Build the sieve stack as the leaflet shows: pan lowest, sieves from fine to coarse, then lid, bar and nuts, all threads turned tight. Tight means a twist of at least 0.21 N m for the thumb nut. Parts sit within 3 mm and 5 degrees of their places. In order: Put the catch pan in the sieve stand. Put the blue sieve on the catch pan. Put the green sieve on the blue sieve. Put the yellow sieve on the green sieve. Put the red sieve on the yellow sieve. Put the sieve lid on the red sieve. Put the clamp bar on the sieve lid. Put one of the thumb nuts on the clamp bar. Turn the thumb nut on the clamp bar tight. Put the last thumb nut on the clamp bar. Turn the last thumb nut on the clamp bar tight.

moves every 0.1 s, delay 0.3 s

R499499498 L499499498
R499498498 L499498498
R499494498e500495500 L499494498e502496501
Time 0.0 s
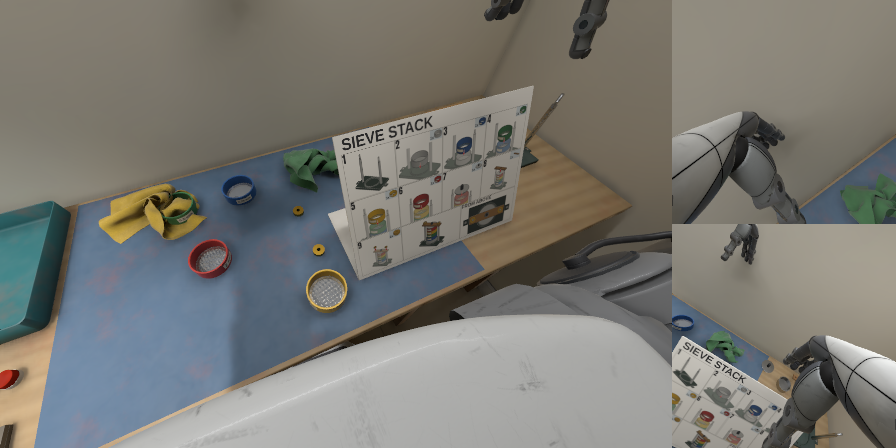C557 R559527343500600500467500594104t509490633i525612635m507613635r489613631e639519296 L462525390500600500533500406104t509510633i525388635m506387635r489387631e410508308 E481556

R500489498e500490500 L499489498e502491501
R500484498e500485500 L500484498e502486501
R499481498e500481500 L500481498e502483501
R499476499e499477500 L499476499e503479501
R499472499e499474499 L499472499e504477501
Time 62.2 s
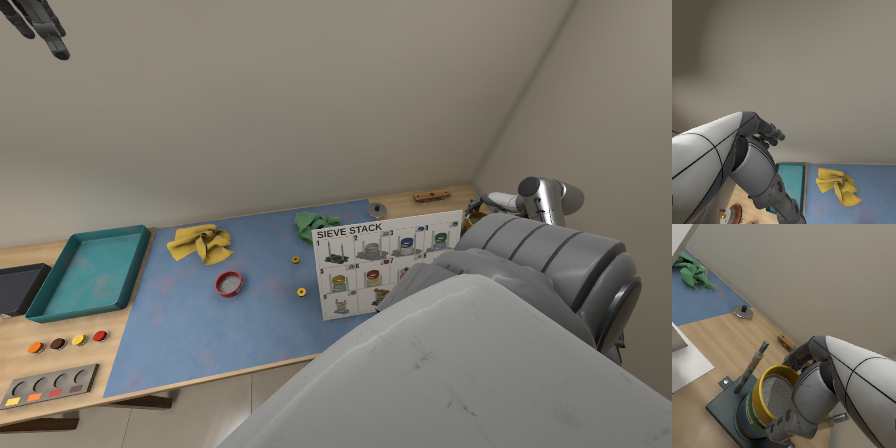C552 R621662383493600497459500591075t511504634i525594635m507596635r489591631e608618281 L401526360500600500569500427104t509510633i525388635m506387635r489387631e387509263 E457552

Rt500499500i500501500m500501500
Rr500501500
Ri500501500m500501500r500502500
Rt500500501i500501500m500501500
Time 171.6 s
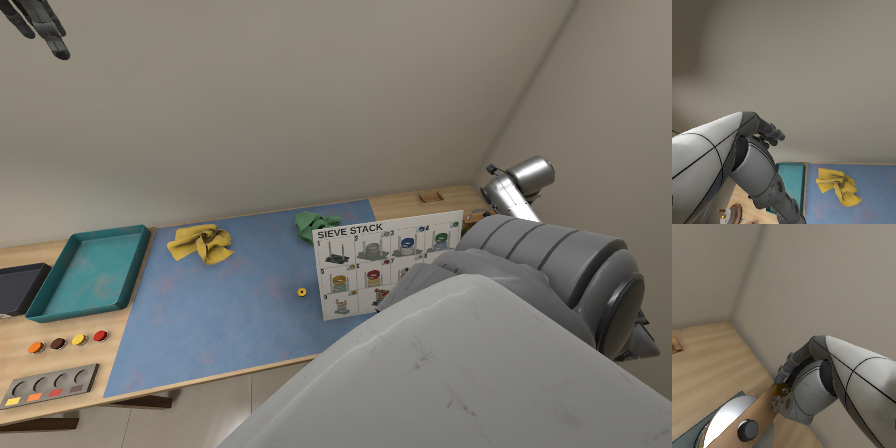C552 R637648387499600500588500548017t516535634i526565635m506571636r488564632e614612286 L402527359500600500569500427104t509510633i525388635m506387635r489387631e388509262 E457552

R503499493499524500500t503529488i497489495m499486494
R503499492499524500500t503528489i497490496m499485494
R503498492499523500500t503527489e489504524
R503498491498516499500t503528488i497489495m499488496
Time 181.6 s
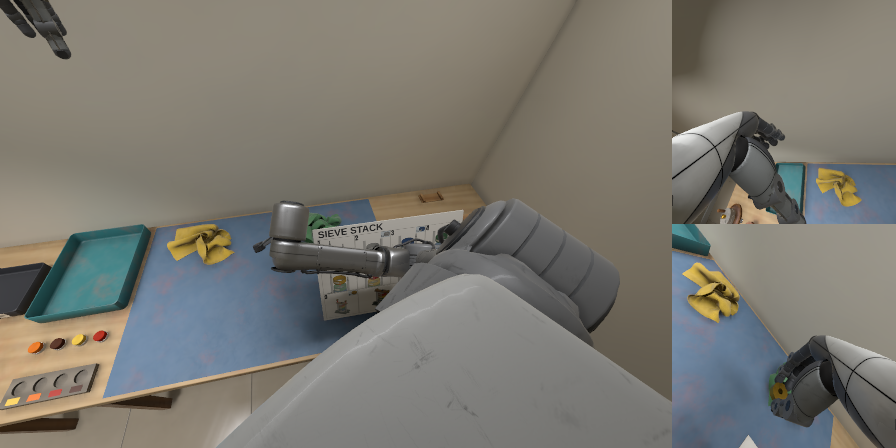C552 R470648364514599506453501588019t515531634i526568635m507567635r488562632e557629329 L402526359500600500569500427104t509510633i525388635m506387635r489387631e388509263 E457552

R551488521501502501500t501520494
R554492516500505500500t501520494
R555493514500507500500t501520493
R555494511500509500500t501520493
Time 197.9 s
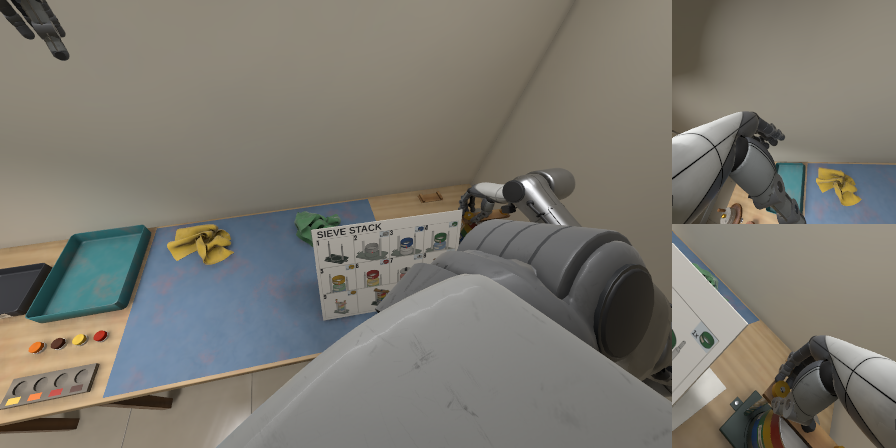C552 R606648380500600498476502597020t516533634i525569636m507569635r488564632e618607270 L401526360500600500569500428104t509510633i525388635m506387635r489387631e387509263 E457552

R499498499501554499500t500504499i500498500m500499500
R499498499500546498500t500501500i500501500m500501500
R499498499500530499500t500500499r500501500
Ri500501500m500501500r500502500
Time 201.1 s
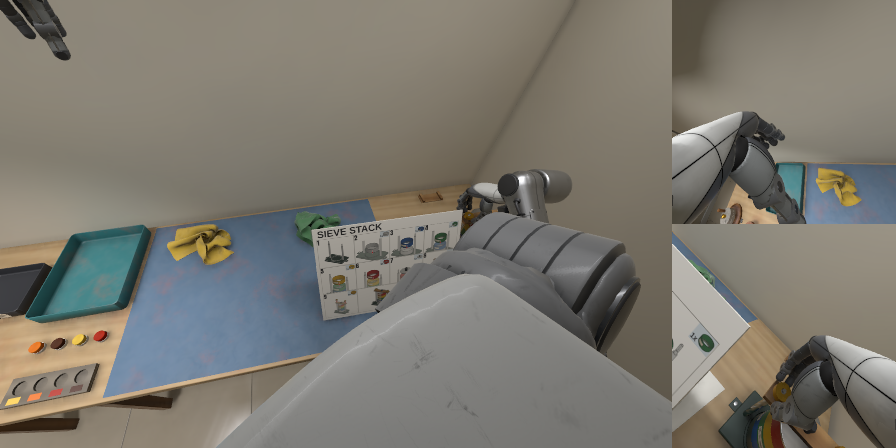C552 R605648381502600499442502582030t515528634i525573636m507574635r488575632e607619279 L401527360500600500569500428104t509510633i525388635m506387635r489387631e387509263 E457552

R500497499500447501500t501504501i500494500m500495500r500494500
R499497500500450501500t501504500m500496500r500495500e515464545
R500497499500457501500m500500499r500495500e519455538
R500498499499483501500t501508498i499497499m500499499r500496500e516466517
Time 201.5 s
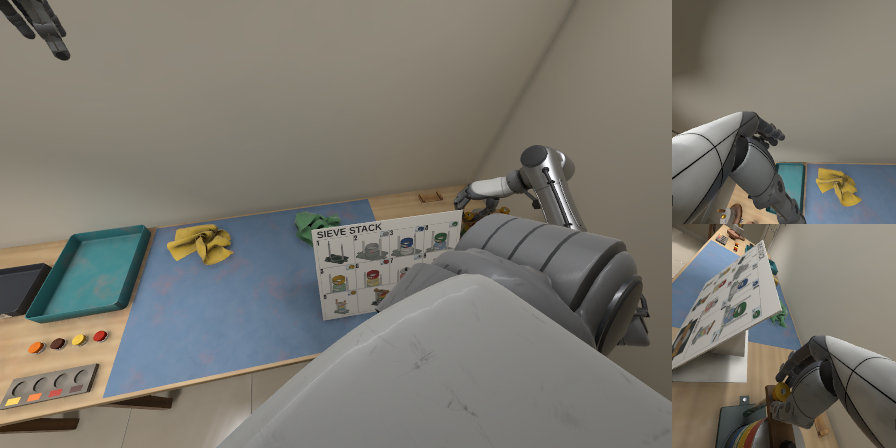C552 R605648381501600500404501529026t515528634i525570636m507570636r488572632e616609289 L401526360500600500569500427104t509510633i525388635m506387635r489387631e387509263 E457552

R500498498499514500500t501512497i499495498
R500498497500539500500t501511497
R500498497501552500500t501512497i499494498m500498499
R499498498501558500500t501513496i499493498e491527449
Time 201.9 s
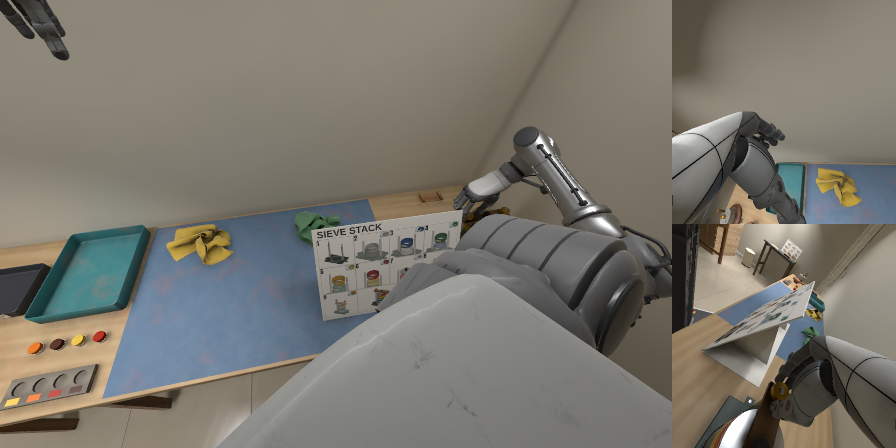C552 R605648380500600500401500488022t515530634i525568636m507568635r488566632e623594302 L401527359500600500569500427104t509510633i525388635m506387635r489387631e387509262 E457552

R499498498501559500500t501513496m500497499
R499498499501559500500t501515496i499491497m500495499r500498500e476536459
R499498499501559500500t501515496m500494498
R499498499502559500500t501514496i498490497e455548482
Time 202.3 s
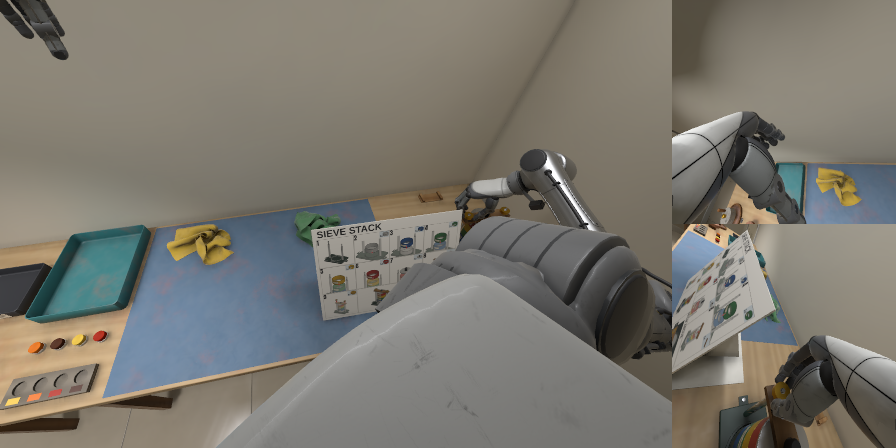C552 R605648381501600499424501565020t515532634i525568635m507569635r488565632e621604281 L401526359500600500569500428104t509510633i525388635m506387635r489387631e387509263 E457552

R499498499502558499500t501514496i498491497
R499498499501559499500t500513496
R499498499500559499500t500512497i499492498m499495499e439544525
R499498499500554499500t500505499i499496499m500498499
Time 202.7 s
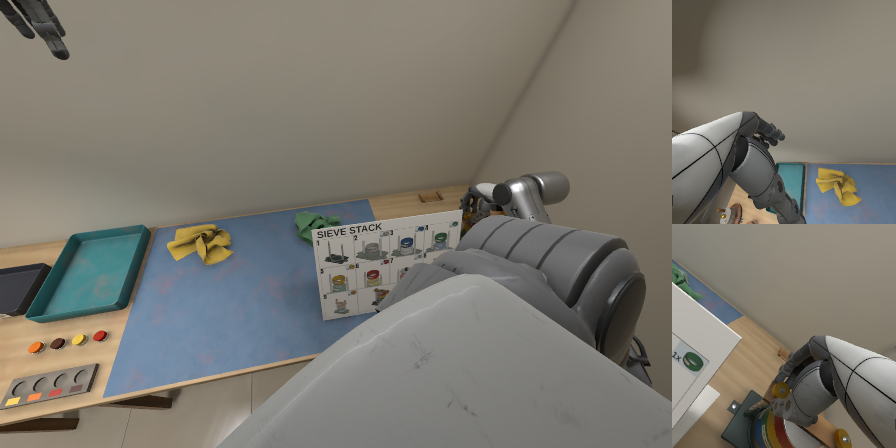C552 R605648381499600499486501599020t516532634i525568635m507569635r488563632e610616272 L401526360500600500569500428104t509510633i525388635m506387635r489387631e387509263 E457552

R499498499500546499500t500500499i499500500m501500500
R499498499500520499500t500499500i500501500m501501500r500501500
R499498498500488499500m500501500
R501498498500462499500t500499500i500501499r500502500
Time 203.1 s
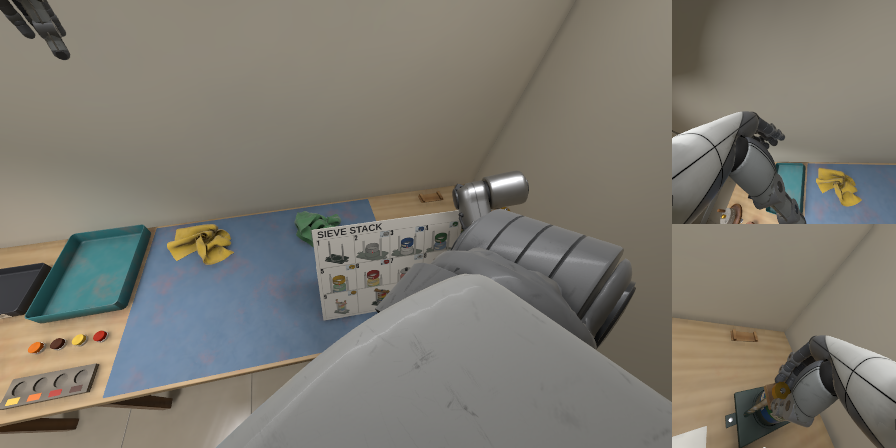C552 R606648381499600500564501577022t515531634i525568635m507569635r488563632e584635281 L402527360500600500569500428104t509510633i525388635m506387635r489387631e388509263 E457552

R501498497500448499500t500499500i500502500m500501499r500503500
R501498498500443500500t500497500i500503500m500502499r500503500
R500498498500442501500t500498500m500502500
R500498499501441502500t500499500e556448500
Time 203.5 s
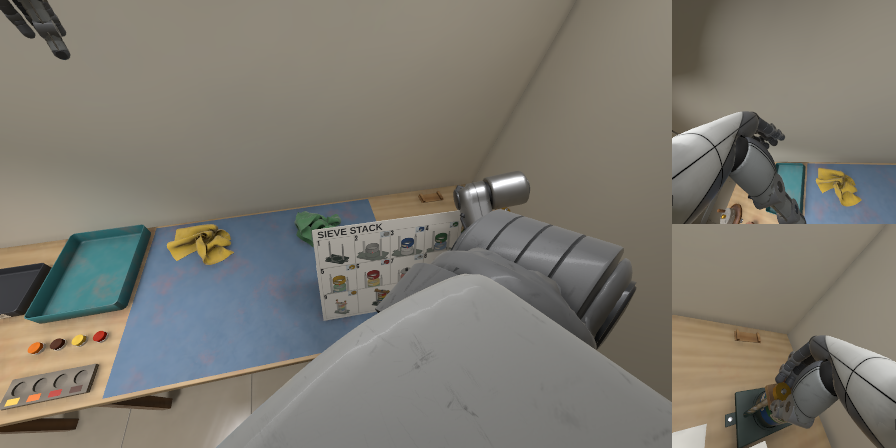C552 R605648381501600499530501595025t515529634i525570635m507571635r488565632e595629275 L402526359500600500569500427104t509510633i525388635m506387635r489387631e388509263 E457552

R500498499501442502500i500502500m500501500r500504500
R501497499501442502500r500507500e537455529
R501497499500442502500i499500500m499500500r501500500
R500497499500441502500t501504500i500496500m499496500r500497500
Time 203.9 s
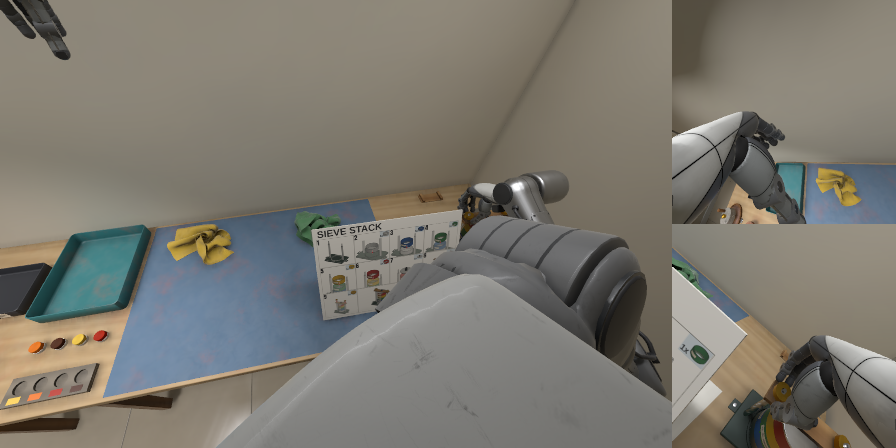C552 R605648381501600499450501587029t515528634i525573635m507573635r488568632e617609274 L401526360500600500569500427104t509510633i525388635m506387635r489387631e387509263 E457552

R500497499500441501500e507474556
R500497500500447501500t501504500i500496500m500496500
R499497500499454501500t500501500i499500500m500501500r500498500
R499497499499480501500t500508498i499497499m500500499
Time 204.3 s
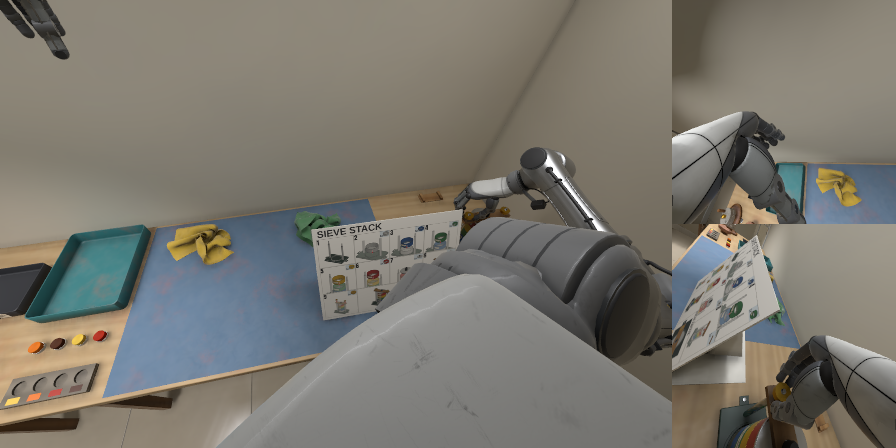C552 R605648380501600500403501523024t515530634i525570635m506570635r488568632e625595291 L401526360500600500569500427104t509510633i525388635m506387635r489387631e387509263 E457552

R499497499499513500500t501515496i499494498m500498499
R500499497500539500500t501516495i500492497m500497499
R500498497500552500500t501516496i500492498m500497500
R499498497501557500500t501516496i499492498r500499500
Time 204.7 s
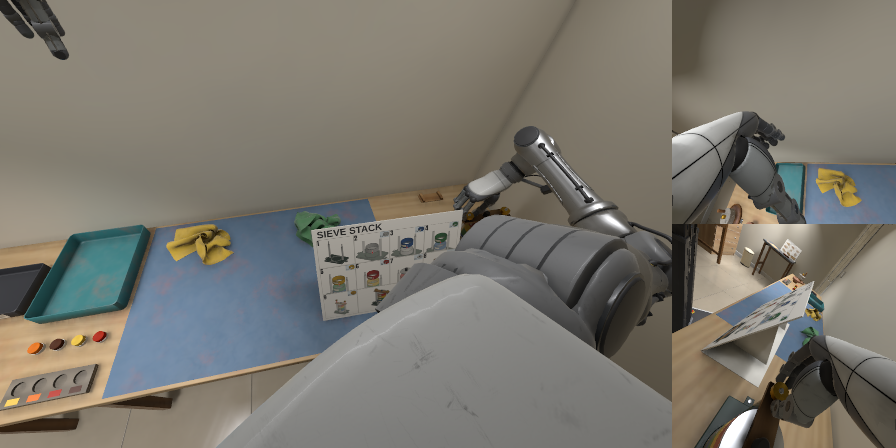C552 R605648380500600500400500494022t515531634i524569635m506569634r488566632e625592299 L401527359500600500569500427104t509510633i525388635m506387635r489387631e387509262 E457552

R498498497501558500500t501515496m500497499e488527451
R498498498501559500500t501515496
R498499498501559500500t501515496e468542468
R497498498501559500500t501515496i499491497
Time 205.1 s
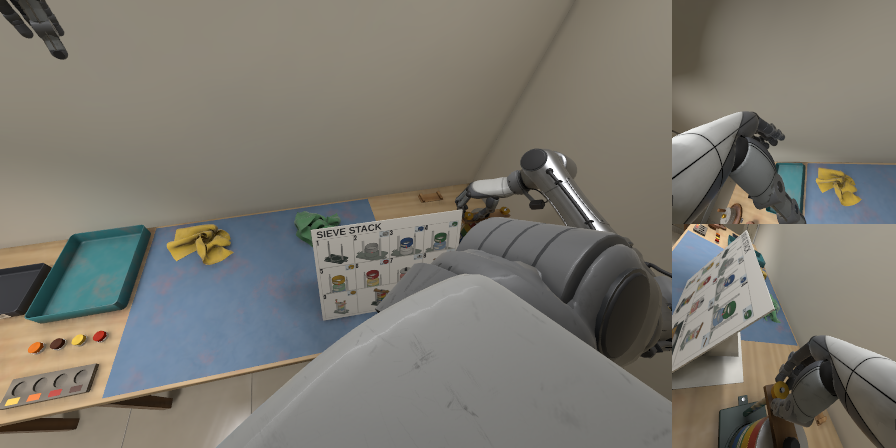C552 R605648381501600499424501565020t516532634i525569635m506568635r488566632e623600280 L401526359500600500569500428104t509510633i525388635m506387635r489387631e387509263 E457552

R497498498501559500500t501515496e447554495
R497498499501558499500t501514496i499490497
R497498500501558499500t501513496i499491498
R498498500500554499500t500506499i499496499m500498500
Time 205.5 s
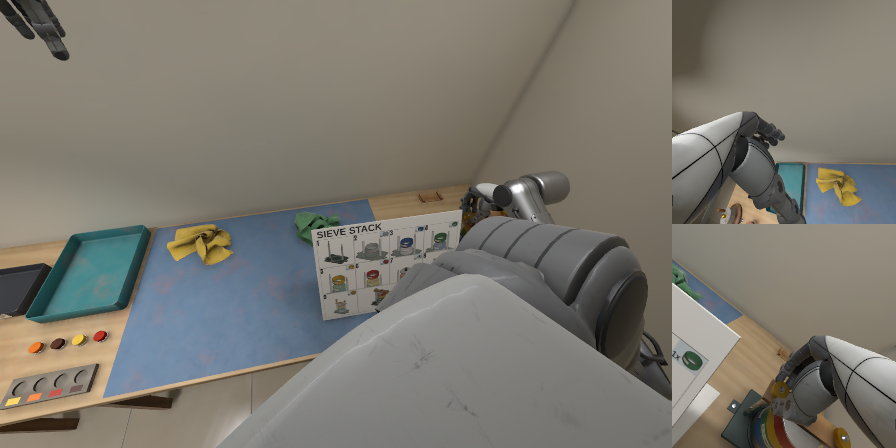C552 R606648380499600499496501600020t516533634i525570635m506569634r488565632e608618271 L401526360500600500569500428104t509510633i525388635m506387635r489387631e387509263 E457552

R498498500500547499500t500501500i500501500m500501500
R498498500500531498500t500499500r500501500
R498498499500514498500i500501500m500501500
R500498499499504499500i500501500m500501500r500502500
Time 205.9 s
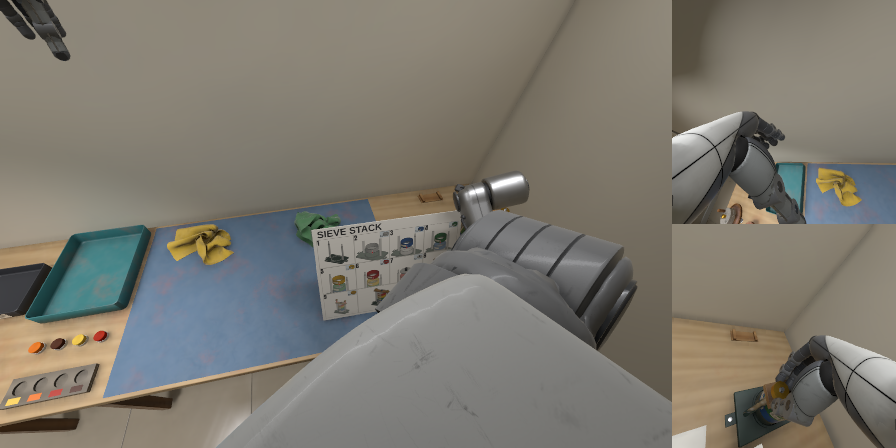C552 R606648380499600500565501576022t515531634i525570635m506569635r488565632e587634280 L401527360500600500569500428104t509510633i525388635m506387635r489387631e387509263 E457552

R500499498t500499500i500502500m500502500r500503500
Rt500498500i500502500
R500499499500496500500i500501500
R500498499500491500500t500498500r500503500
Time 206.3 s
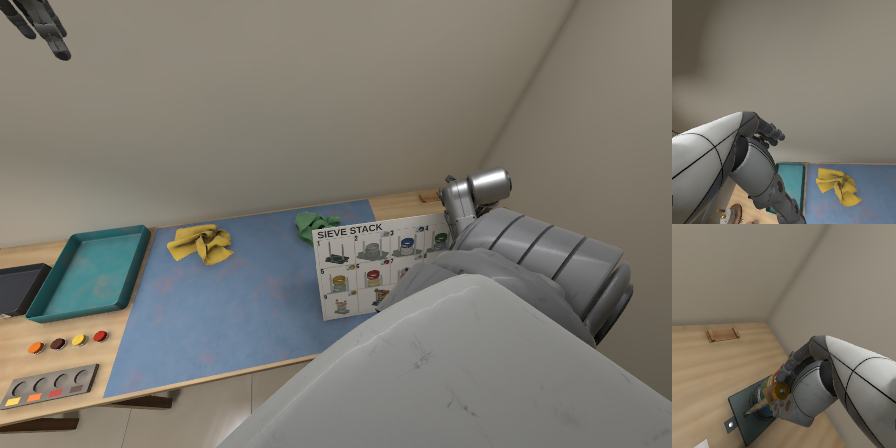C552 R606648381500600500574500567025t515530634i525572635m506571635r488568632e583635284 L402527359500600500569500427104t509510633i525388635m506387635r489387631e387509263 E457552

R501498499500477500500i500501500m500501500r500506500
R501499499500461500500
R501499498501450501500
R501498497501446501500
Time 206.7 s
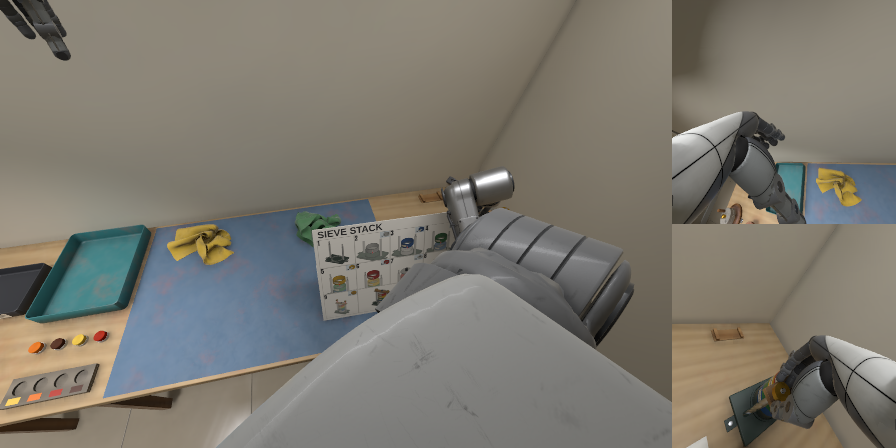C552 R605648381500600499568500574028t515528634i525573635m506573635r488571632e585635282 L402527360500600500569500428104t509510633i525388635m506387635r489387631e388509263 E457552

R501497497501446501500
R500498498501447502500e551451498
R500498499501447502500
R500498500501446502500e537454523
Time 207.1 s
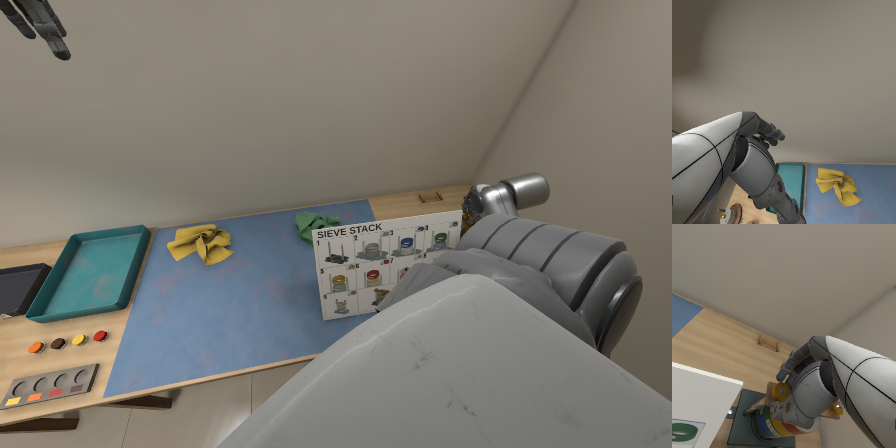C552 R605648381502600499495501600029t515528634i525574635m506573635r488575632e608618271 L402526360500600500569500427104t509510633i525388635m506387635r489387631e387509264 E457552

R501497499500446502500e526462535
R501497499500446502500t500501500r500498500
R500497499500446501500t501504500i500496500m500497500r500495500
R499498499500447501500t501505500m500496500r500494500
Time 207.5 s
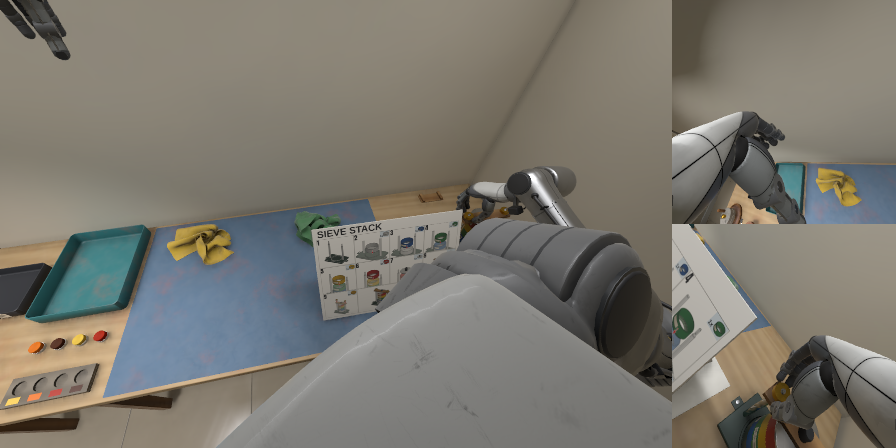C552 R605648381501600499428501569029t515528634i525574635m506573635r488575632e624600278 L401526360500600500569500427104t509510633i525388635m506387635r489387631e387509263 E457552

R499498499499451501500i500495500m500496500
R500497500499458501500t500501500i500499500m500501500r500496500
R500497500499483500500t500506498i500498499m500501500
R499498499500514500500t501513496i499495498m500499499
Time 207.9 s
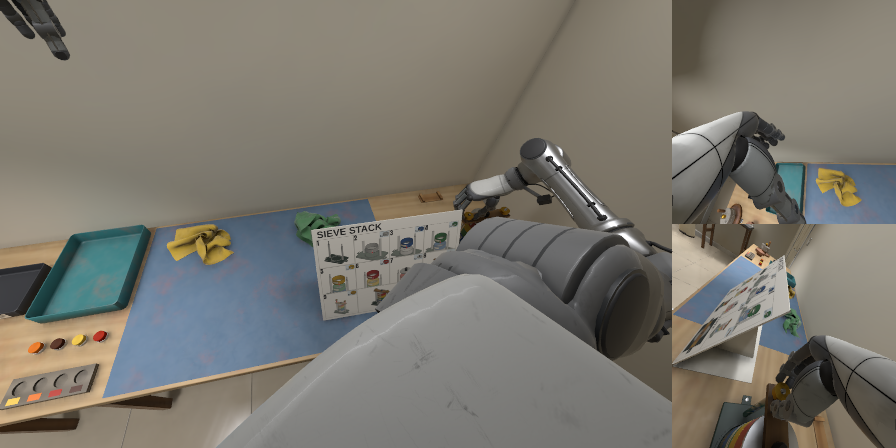C552 R605648380500600500400500503023t515530634i525570635m506570635r488569632e626590297 L401526360500600500569500427104t509510633i525388635m506387635r489387631e387509263 E457552

R500499497500539500500t501517495i499493498m500497499
R500498497500552500500t501515496
R499498497500557500500t501515496i499493498e496522450
R498498498501558500500t501514496i499492497m500498499
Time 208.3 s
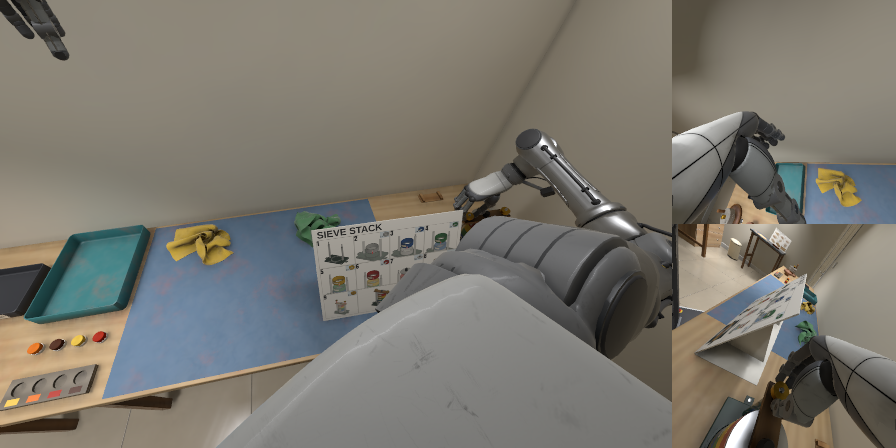C552 R606648380501600500401501510021t516532634i525569635m506569634r488566632e626591294 L401527359500600500569500427104t509510633i525388635m506387635r489387631e387509262 E457552

R498498499501559500500t501515496i499490497m500496499r500499500e482532456
R498498499502558500500t501515496
R498498499502558500500t501515496i499491498e460551478
R498498499502558499500t501515496
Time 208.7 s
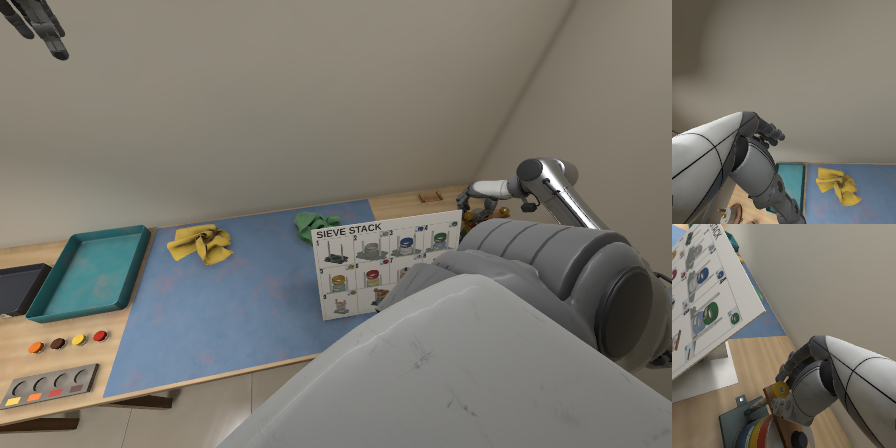C552 R606648381500600498439502579020t516533634i525569635m506569634r488566632e623600276 L401526359500600500569500428104t509510633i525388635m506387635r489387631e387509263 E457552

R498498500501559499500t501515496
R498498500501559499500t500513496i498492498m500497499
R498498500500554499500t500506498i499496499m500499499
R499498500500546499500t500501500i500501500m500501500
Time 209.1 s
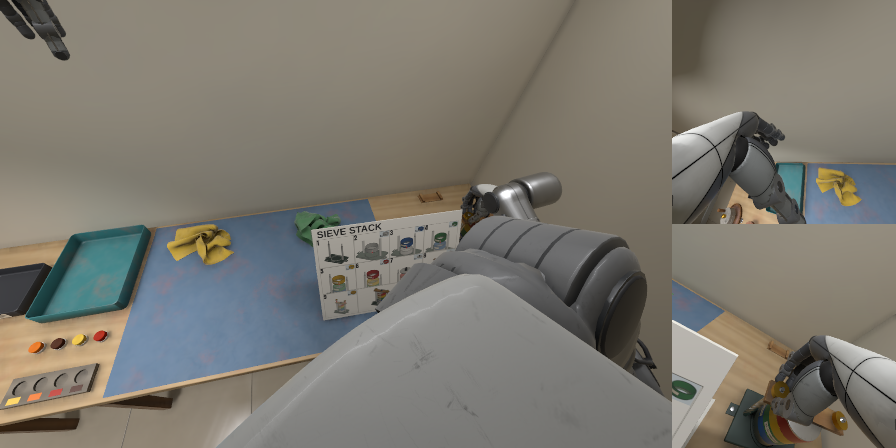C552 R606648381499600499516501599020t516533634i525569635m506569635r488565632e605621271 L401526360500600500569500428104t509510633i525388635m506387635r489387631e387509263 E457552

R499498500500520499500t500500499r500501500
R499498499500488499500t500500499i500501500m500501500
R501499498499461499500i500502500m500501500r500502500
R502498497500448500500t500499500i500503500m500502500r500503500
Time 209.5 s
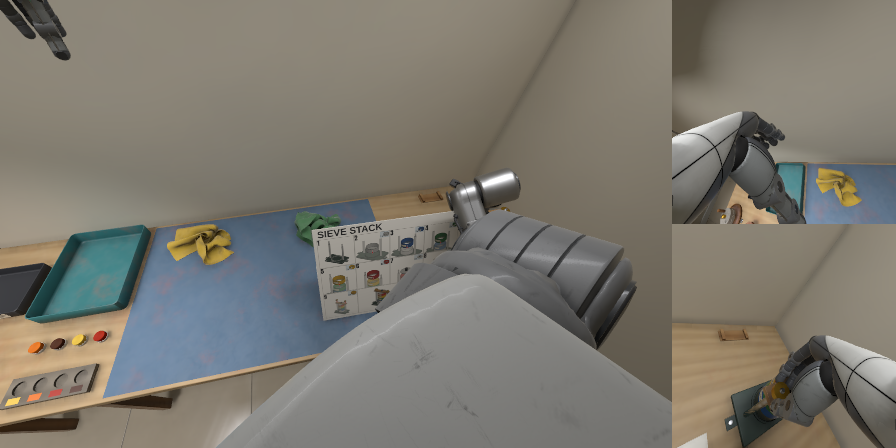C552 R606648381499600501568500573023t515531634i525570635m506570635r488565632e591632279 L402527360500600500569500428104t509510633i525388635m506387635r489387631e388509263 E457552

R501498498501443500500t500498501m500503500r500503500
R501498499501442501500m500501500e556447490
R500499499500442502500i500501500m500501500r500503500
R500498499500442502500t500499500r500505500e543444518
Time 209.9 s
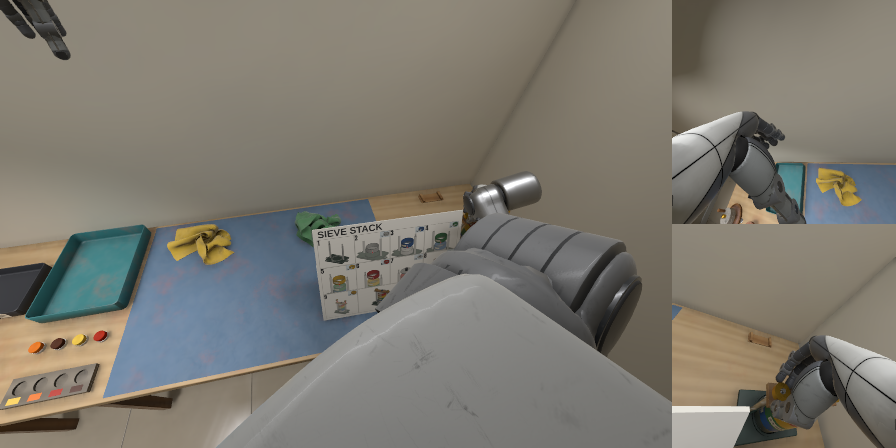C552 R605648381501600499510501600027t515529634i525573635m506572635r488569632e607619271 L402526359500600500569500427104t509510633i525388635m506387635r489387631e387509264 E457552

R500497499501442502500
R500497499501442502500t500502500r500498500e519465543
R500497499500442502500t501506500i500496500m500497500r500494500
R499497500500441502500m500496500
